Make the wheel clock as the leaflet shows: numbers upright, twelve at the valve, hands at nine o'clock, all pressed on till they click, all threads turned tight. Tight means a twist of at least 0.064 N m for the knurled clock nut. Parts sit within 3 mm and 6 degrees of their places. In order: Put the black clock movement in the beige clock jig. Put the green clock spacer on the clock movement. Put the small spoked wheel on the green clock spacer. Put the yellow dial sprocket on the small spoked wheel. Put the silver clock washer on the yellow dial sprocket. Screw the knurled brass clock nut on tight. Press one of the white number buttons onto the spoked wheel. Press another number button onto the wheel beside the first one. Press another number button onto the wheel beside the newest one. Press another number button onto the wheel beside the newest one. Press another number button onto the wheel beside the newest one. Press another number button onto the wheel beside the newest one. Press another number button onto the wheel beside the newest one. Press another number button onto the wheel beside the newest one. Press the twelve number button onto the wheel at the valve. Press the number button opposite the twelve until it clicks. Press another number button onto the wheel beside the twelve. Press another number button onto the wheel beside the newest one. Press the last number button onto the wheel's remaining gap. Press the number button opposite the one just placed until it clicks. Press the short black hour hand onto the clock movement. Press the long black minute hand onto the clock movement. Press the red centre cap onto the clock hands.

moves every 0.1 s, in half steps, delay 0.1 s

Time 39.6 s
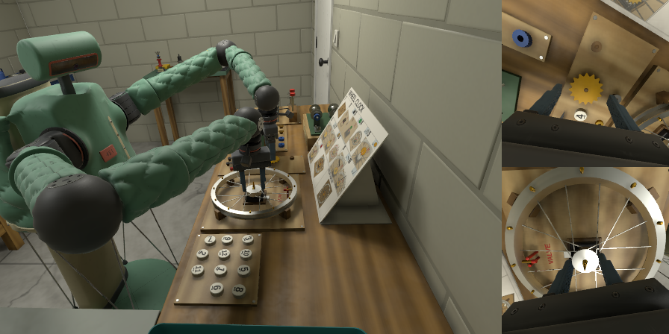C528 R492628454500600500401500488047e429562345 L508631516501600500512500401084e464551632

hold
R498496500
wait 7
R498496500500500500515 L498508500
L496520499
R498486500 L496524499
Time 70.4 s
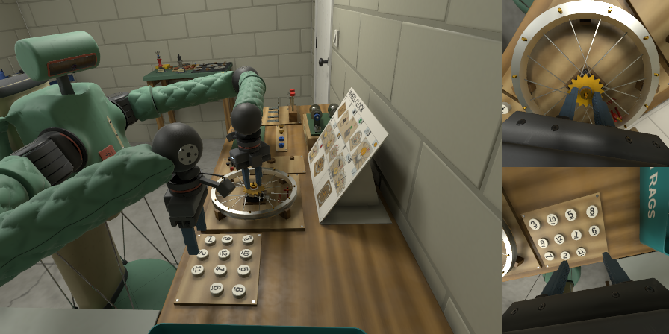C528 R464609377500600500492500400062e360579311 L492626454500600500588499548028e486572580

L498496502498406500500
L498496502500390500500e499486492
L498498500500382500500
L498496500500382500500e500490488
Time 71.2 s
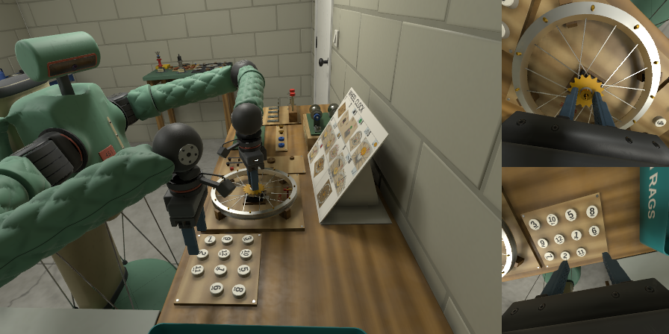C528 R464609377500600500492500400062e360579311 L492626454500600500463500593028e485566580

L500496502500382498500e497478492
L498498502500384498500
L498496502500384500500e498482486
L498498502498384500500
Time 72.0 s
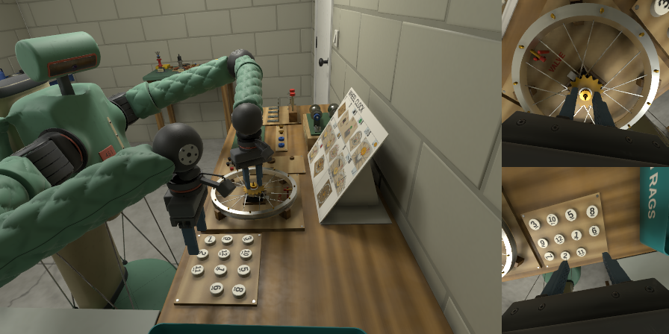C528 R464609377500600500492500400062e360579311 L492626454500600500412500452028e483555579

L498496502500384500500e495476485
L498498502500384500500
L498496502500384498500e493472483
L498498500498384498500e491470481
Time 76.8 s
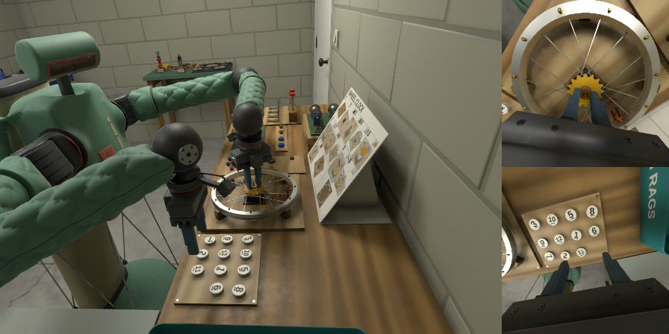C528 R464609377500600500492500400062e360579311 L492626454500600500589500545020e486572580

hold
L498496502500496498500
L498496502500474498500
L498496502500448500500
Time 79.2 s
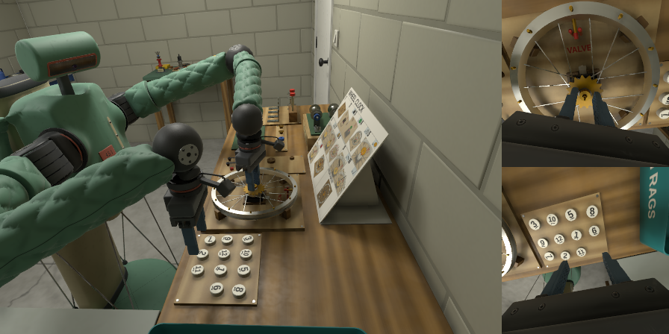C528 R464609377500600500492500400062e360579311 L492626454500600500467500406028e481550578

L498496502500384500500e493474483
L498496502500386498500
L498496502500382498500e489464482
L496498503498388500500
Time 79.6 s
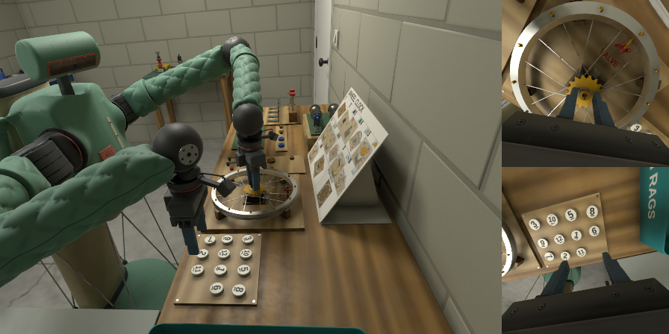C528 R464609377500600500492500400062e360579311 L492626454500600501548501412028e479542577

L498496502498404500500e491474481
L498498502500428500489
L498496502500460498500
hold
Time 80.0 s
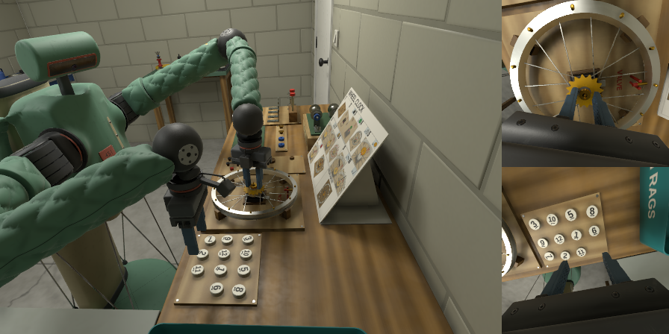C528 R464609377500600500492500400062e360579311 L492626454500600500593500463028e476535575

L498498502500498500500
L498498502500504500500
L498498502500526500500
L498498502500554500495
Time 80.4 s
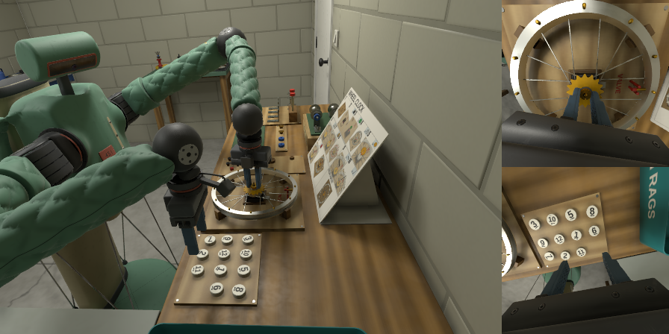C528 R464609377500600500492500400062e360579311 L492626454500600500595500468020e476534575

L498498502500584500500e516538499
L498498502500604500500
L498498502500616500500e518548501
L498498502500616500500
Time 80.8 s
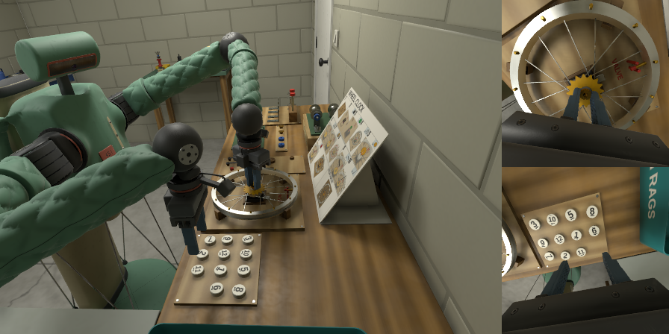C528 R464609377500600500492500400062e360579311 L492626454500600500564500423020e478540576

L498498500500618500500e518550497
L498498500500616500500
L498498500500618500500e513542496
L498498502500616500500
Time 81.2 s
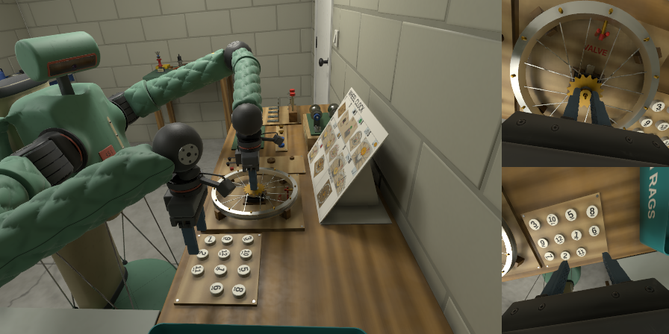C528 R464609377500600500492500400062e360579311 L492626454500600500486500401020e481549578

L498498502500616500500e511538494
L498498502500618500500
L498498500500618500500e511538492
L498498500500616500500
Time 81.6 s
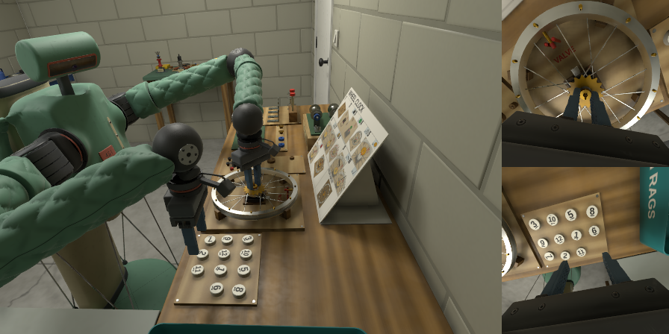C528 R464609377500600500492500400062e360579311 L492626454500600500417500444020e483555580

L498498500500618500500e509534494
L498498500500618500500
L496498501500616500500e507530495
L496498501500618500500
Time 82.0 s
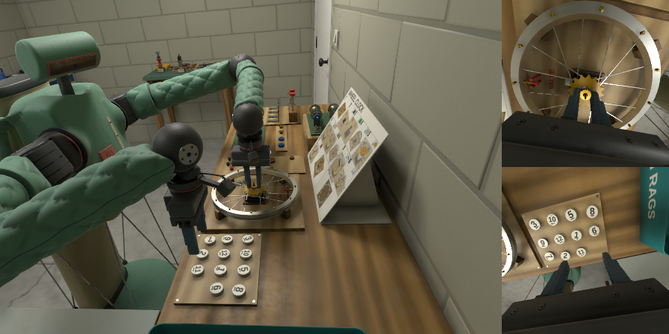C528 R464609377500600500492500400062e360579311 L492626454500600500403500524020e484561580

L496498501500614500500e507530493
L498498502498616500500
L498498502498616500500e505528495
L498498502500614500500
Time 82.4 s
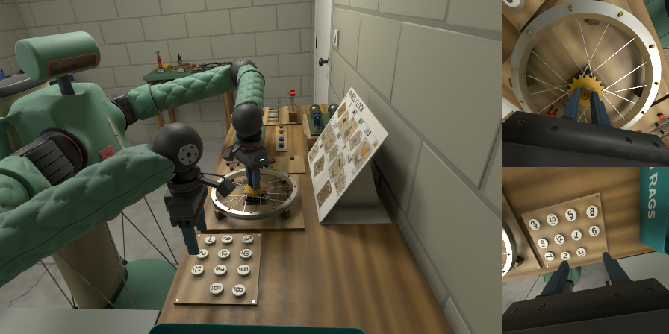C528 R464609377500600500492500400062e360579311 L492626454500600500454500589020e485566580

L498498500500616500500e505522491
L498498502500616500500
L496498503500616500500
L498498502500614500500e505526491
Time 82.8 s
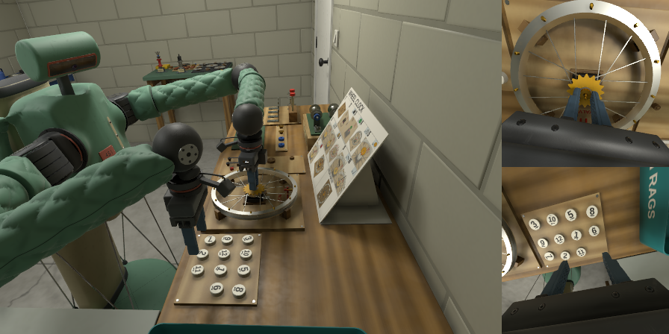C528 R464609377500600500492500400062e360579311 L492626454500600500534500594020e486570580

L498498502500596500500
L498498502500572500500
L498498502500540500500
L498498502500516500500
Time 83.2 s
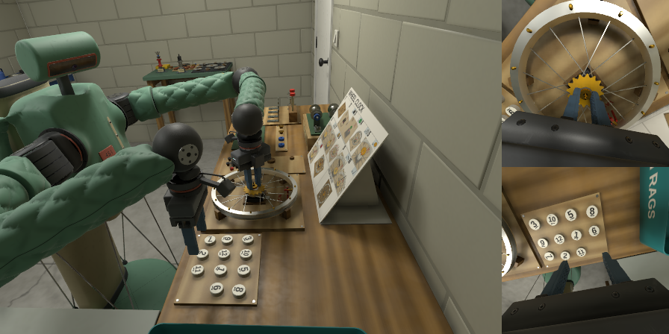C528 R464609377500600500492500400062e360579311 L492626454500600500586500551020e486573580

hold
hold
L498498502500500500510
L498498502500500500508
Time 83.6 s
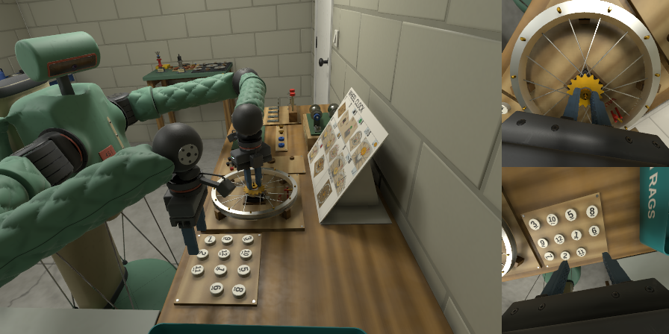C528 R464609377500600500492500400062e360579311 L492626454500600500589500545020e486574580

hold
hold
L496496503500496500500
L496496503500474500500e501496492
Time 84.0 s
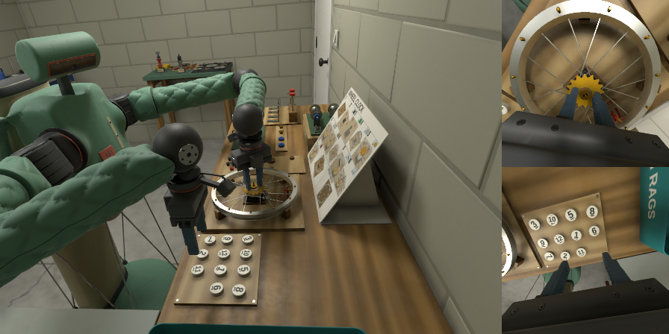C528 R464609377500600500492500400062e360579311 L492626454500600500589500545028e486574580

L498496502500448500500
L498496502500418500500
L498498500500394500500e500494490
L498498502500384498500
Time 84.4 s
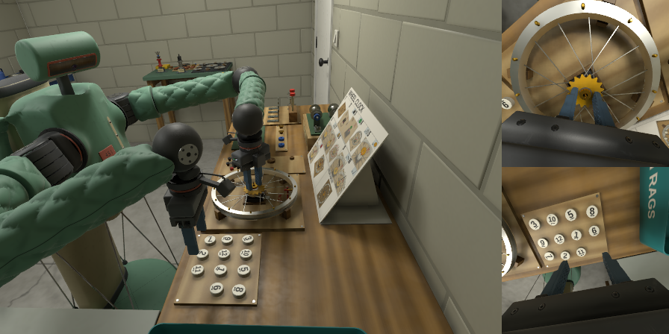C528 R464609377500600500492500400062e360579311 L492626454500600500569500572028e486572580

L498498502500386498500e499484492
L498498502500382500500
L498494502498382500500e498484490
L498498502500382500500
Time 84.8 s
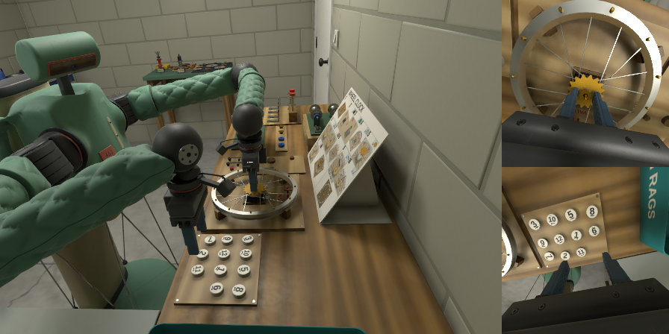C528 R464609377500600500492500400062e360579311 L492626454500600500493500600028e486568580

L498496502500382500500e498484490
L496496501500384500500
L498496502500382498500e498482490
L498498502500384500500
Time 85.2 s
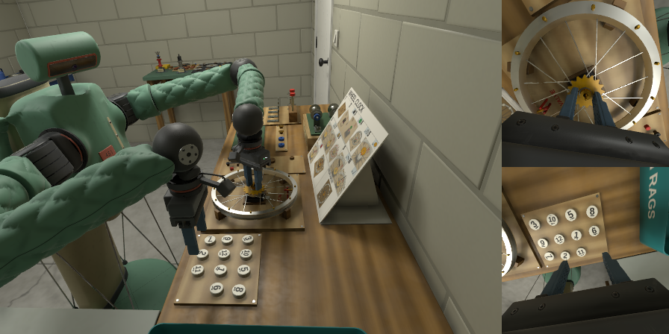C528 R464609377500600500492500400062e360579311 L492626454500600500421500561028e485564580

L498496502498384500500e496478490
L498498502500384500500
L498496502500382500500
L498496500500384500500e498482486
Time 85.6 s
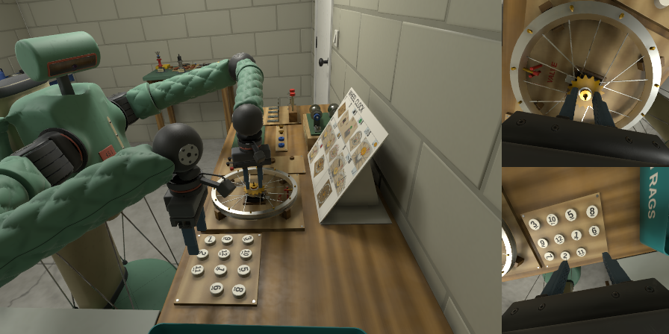C528 R464609377500600500492500400062e360579311 L492626454500600500402500481028e484558580

L498498502500386500500
L496496503500384498500e494472487
L496498503500384498500
L498496500498382500500e493474485
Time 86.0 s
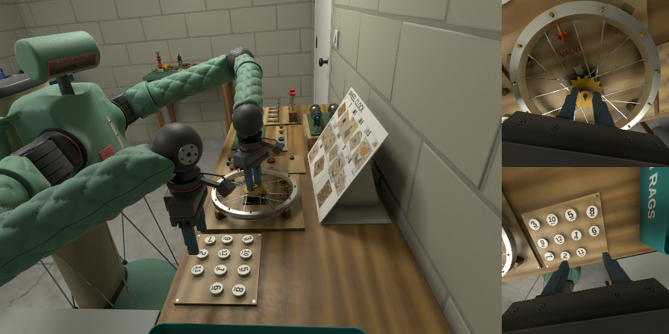C528 R464609377500600500492500400062e360579311 L492626454500600500448500415028e482553579

L498496502498382500500
L498496502500382500500e493472483
L496498503500386500500
L498496500500384500500e490468479
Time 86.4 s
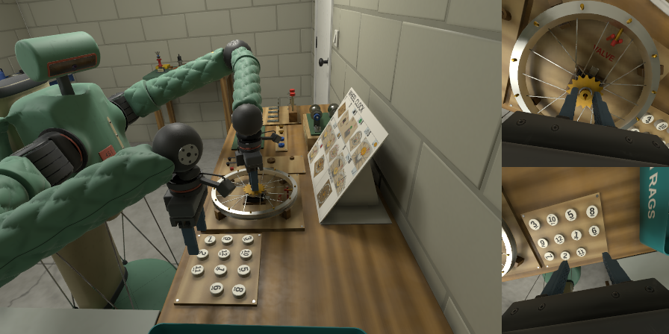C528 R464609377500600500492500400062e360579311 L492626454500600500529500404028e480545578

L498496502500388500500
L498496502500404498500
L498496502500428498489e495484483
L498498502498458500500
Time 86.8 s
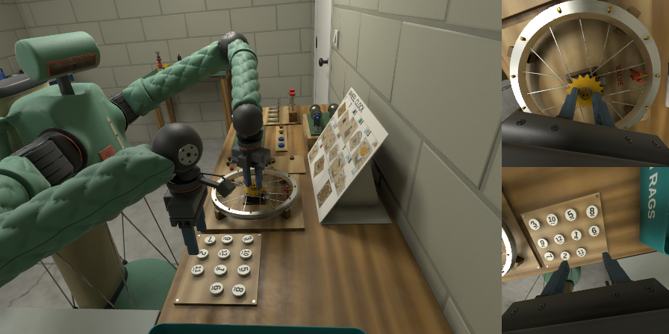C528 R464609377500600500492500400062e360579311 L492626454500600501588500452028e477538575

hold
hold
L498496502500504500500
L498496502500526500500
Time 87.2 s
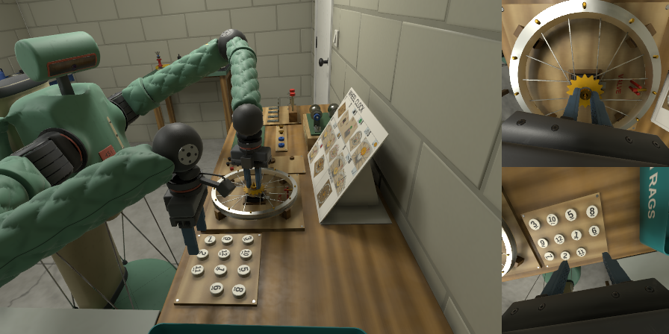C528 R464609377500600500492500400062e360579311 L492626454500600500595500469020e477536575

L498496502500554498496e511524494
L498498502500584498500
L498498502500602500500e518544497
L498498502500614500500
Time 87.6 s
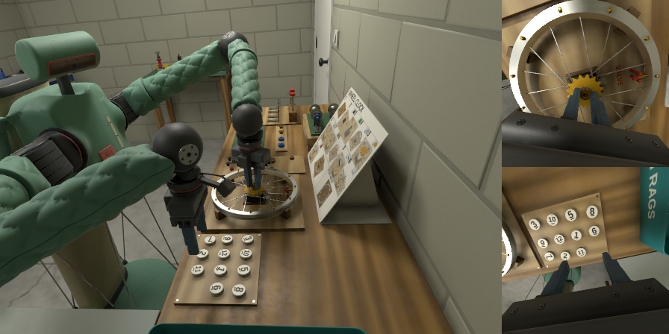C528 R464609377500600500492500400062e360579311 L492626454500600500579500439020e478539576

L498498502500616500500e516548499
L498498502500616500500
L498498500500618500500e515546493
L498498500500618500500
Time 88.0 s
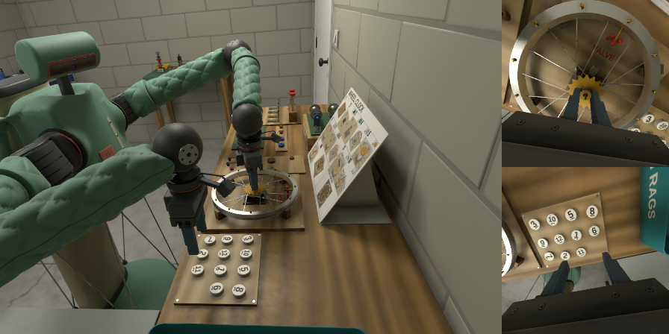C528 R464609377500600500492500400062e360579311 L492626454500600500508500400020e481548578

L498498500500618500500e513540492
L498498502500616500500
L498498502500618500500e511538492
L498498502500616500500
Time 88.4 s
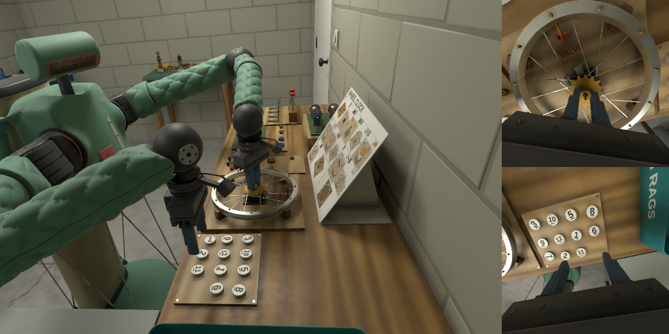C528 R464609377500600500492500400062e360579311 L492626454500600500431500428020e483555579

L498498500500618500500e509532492
L498498500500616500500
L498498500500614500500e507530495
L498498500500614500500
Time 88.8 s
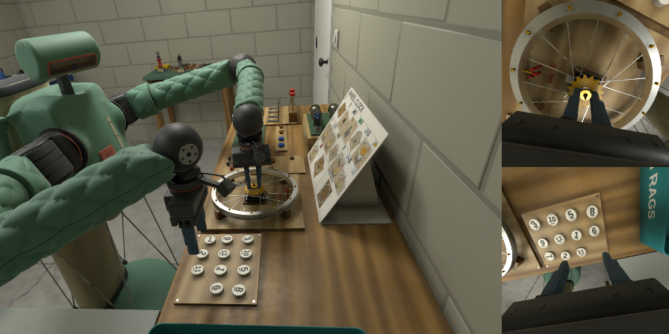C528 R464609377500600500492500400062e360579311 L492626454500600500400500504020e484560580

L496498501500616500500e507530493
L496498501498616500500
L496498503498618500500e506530497
L496498503500618500500
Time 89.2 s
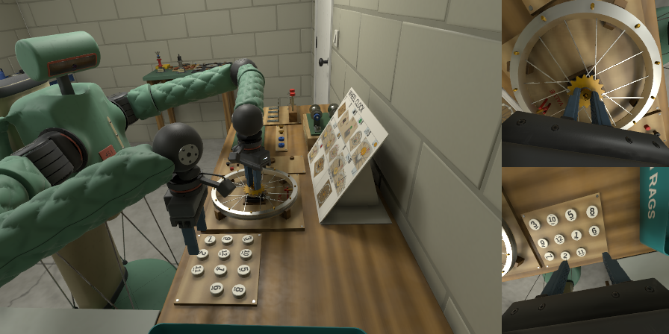C528 R464609377500600500492500400062e360579311 L492626454500600500435500576020e485565580

L498498502500616500500e505526493
L498498500500616500500
L498498502500618500500e505524491
L498498502500618500500
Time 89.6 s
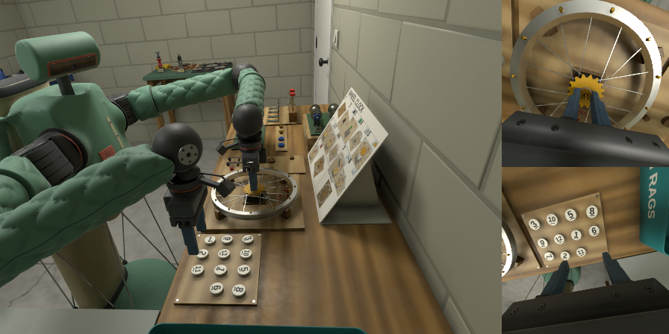C528 R464609377500600500492500400062e360579311 L492626454500600500514500599020e486570580

L498498502500614500500e504522489
L498498502500594500500
L498498502500572500500
L498498502500540500500
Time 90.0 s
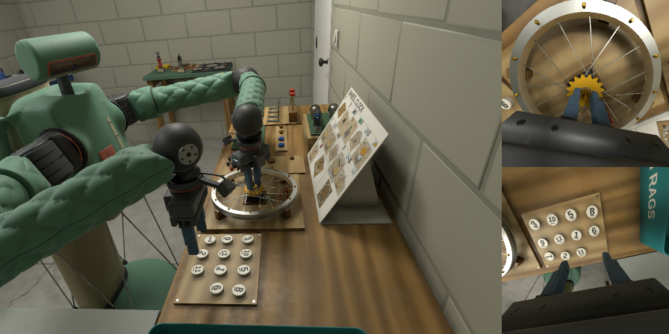C528 R464609377500600500492500400062e360579311 L492626454500600500580500560020e486573580

L498498502500516500500
hold
hold
L498498502500498500510
